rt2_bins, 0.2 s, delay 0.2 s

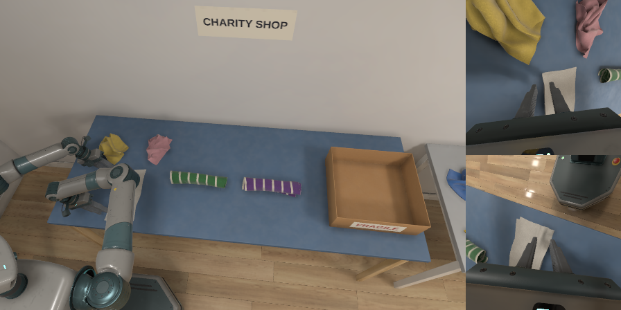R 461 73 879, 4 -41 -91, -15 90 -42, 34. L 697 104 878, 5 -41 -91, 15 -90 42, 33. Base. Camera -2 -655 2245, 53 7 -85, 10 -100 -2

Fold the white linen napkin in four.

0 132 111 134 142 132 148 187 124 130 134 140 134 148 183 128 128 128
